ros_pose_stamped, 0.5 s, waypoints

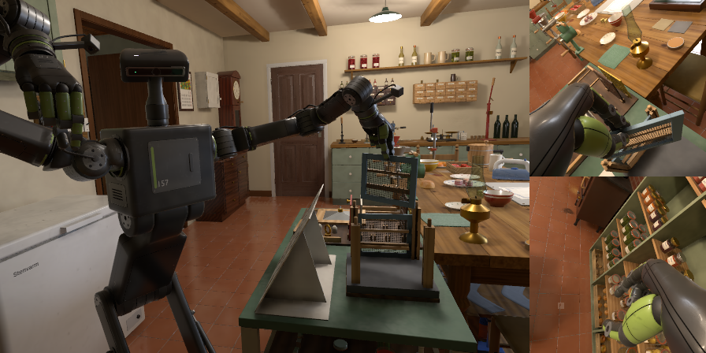R 376 -358 487, 0 0 -100, 100 0 0, 22, tips 15 21 124, 15 72 125, 6 43 74, -10 40 66, -21 39 60. L 516 467 378, 20 1 -98, 11 -99 1, 1, tips 14 -36 125, 24 -51 126, 6 -54 125, -10 -43 56, -22 -42 51. Base. Camera 990 -547 514, -69 70 -17, 72 69 -4
right_pose: {position: {x: 0.3755, y: -0.3578, z: 0.4870}, orientation: {x: -0.707, y: -0.707, z: 0.001, w: 0.001}}
right_gripper: {position: 0.0216}
right_thumb: {thumb_x: 0.0146, thumb_y: 0.0211, thumb_z: 0.1242}
right_index: {index_x: 0.0152, index_y: 0.0720, index_z: 0.1251}
right_middle: {middle_x: 0.0060, middle_y: 0.0435, middle_z: 0.0744}
right_ring: {ring_x: -0.0100, ring_y: 0.0401, ring_z: 0.0659}
right_little: {little_x: -0.0213, little_y: 0.0393, little_z: 0.0595}
left_pose: {position: {x: 0.5161, y: 0.4669, z: 0.3784}, orientation: {x: -0.993, y: -0.055, z: -0.100, w: 0.001}}
left_gripper: {position: 0.0012}
left_thumb: {thumb_x: 0.0140, thumb_y: -0.0364, thumb_z: 0.1249}
left_index: {index_x: 0.0238, index_y: -0.0510, index_z: 0.1258}
left_middle: {middle_x: 0.0063, middle_y: -0.0541, middle_z: 0.1248}
left_ring: {ring_x: -0.0100, ring_y: -0.0432, ring_z: 0.0559}
left_little: {little_x: -0.0221, little_y: -0.0421, little_z: 0.0507}
base: {forward: 0.0000, left: 0.0000, turn_left: 0.000}

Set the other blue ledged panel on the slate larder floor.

right_pose: {position: {x: 0.3765, y: -0.3591, z: 0.4865}, orientation: {x: -0.707, y: -0.707, z: 0.000, w: 0.001}}
right_thumb: {thumb_x: 0.0148, thumb_y: 0.0210, thumb_z: 0.1242}
right_index: {index_x: 0.0150, index_y: 0.0722, index_z: 0.1251}
right_middle: {middle_x: 0.0060, middle_y: 0.0435, middle_z: 0.0745}
right_ring: {ring_x: -0.0101, ring_y: 0.0401, ring_z: 0.0659}
right_little: {little_x: -0.0210, little_y: 0.0393, little_z: 0.0597}
left_pose: {position: {x: 0.5807, y: 0.3690, z: 0.3830}, orientation: {x: -0.965, y: -0.247, z: -0.088, w: 0.023}}
left_gripper: {position: 0.0000}
left_thumb: {thumb_x: 0.0178, thumb_y: -0.0514, thumb_z: 0.1198}
left_index: {index_x: 0.0228, index_y: -0.0475, index_z: 0.1240}
left_middle: {middle_x: 0.0058, middle_y: -0.0483, middle_z: 0.1220}
left_ring: {ring_x: -0.0102, ring_y: -0.0430, ring_z: 0.0558}
left_little: {little_x: -0.0216, little_y: -0.0417, little_z: 0.0509}
base: {forward: -0.0001, left: 0.0002, turn_left: 0.000}
